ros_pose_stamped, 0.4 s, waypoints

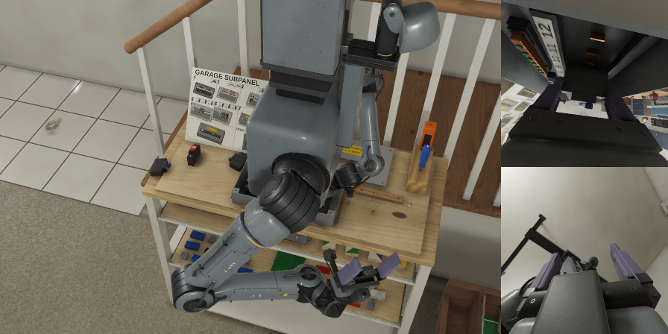R 240 -246 582, 38 0 92, 73 62 -31, 94. L -59 336 76, -71 -1 -70, 2 -100 0, 75. Base. Camera 248 -992 1625, -25 65 -72, 94 34 -3
right_pose: {position: {x: 0.2396, y: -0.2461, z: 0.5815}, orientation: {x: -0.088, y: 0.175, z: -0.430, w: 0.881}}
right_gripper: {position: 0.0940}
left_pose: {position: {x: -0.0592, y: 0.3355, z: 0.0763}, orientation: {x: 0.923, y: 0.008, z: -0.385, w: 0.004}}
left_gripper: {position: 0.0753}
base: {forward: 0.0000, left: 0.0000, turn_left: 0.000}

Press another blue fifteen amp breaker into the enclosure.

right_pose: {position: {x: 0.2397, y: -0.2461, z: 0.5816}, orientation: {x: -0.088, y: 0.175, z: -0.430, w: 0.881}}
left_pose: {position: {x: -0.0619, y: 0.3359, z: 0.0604}, orientation: {x: 0.926, y: 0.011, z: -0.378, w: 0.004}}
left_gripper: {position: 0.0654}
base: {forward: 0.0000, left: 0.0001, turn_left: 0.000}
